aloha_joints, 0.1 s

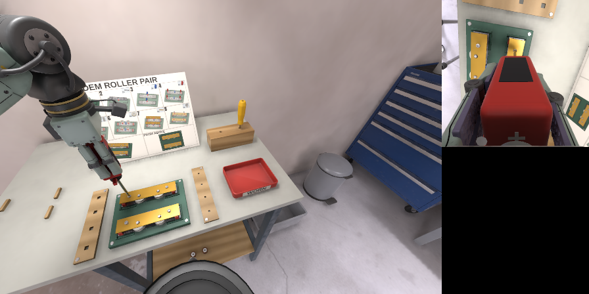R joints -85 110 61 112 -121 -107 -136, 575 149 189, 1 0 -100, 99 15 1, 42. Torso joints 600. Base. Head -18 43. Camera 235 -26 486, 70 -23 -68, -31 -95 0
[-1.491, 1.929, 1.059, 1.954, -2.112, -1.862, -2.366, 0.35, 0.600, 0.000, 0.000, 0.000, -0.313, 0.742]

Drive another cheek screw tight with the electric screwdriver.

[-1.490, 1.938, 1.046, 1.941, -2.122, -1.875, -2.363, 0.25, 0.600, 0.000, 0.000, 0.000, -0.313, 0.742]
